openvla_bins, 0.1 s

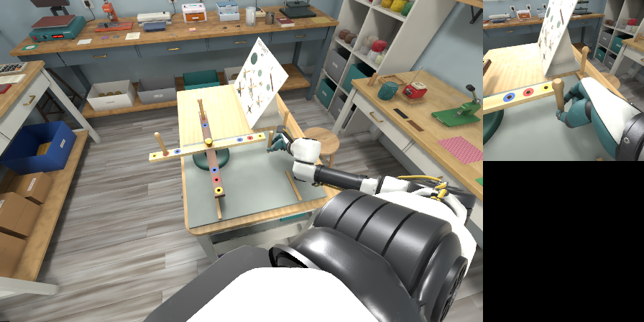R 120 -58 808, -57 32 76, 35 -74 58, 2, tips 15 35 124, 15 61 125, 7 44 64, -10 41 57, -21 41 52. Base. Head -37 52. Camera 668, 0 -62 -78

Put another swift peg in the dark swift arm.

115 132 121 129 119 116 1 128 128 128 128 128 128 128 128 128 128 128 128 128 128 128 128 128 128 128 128
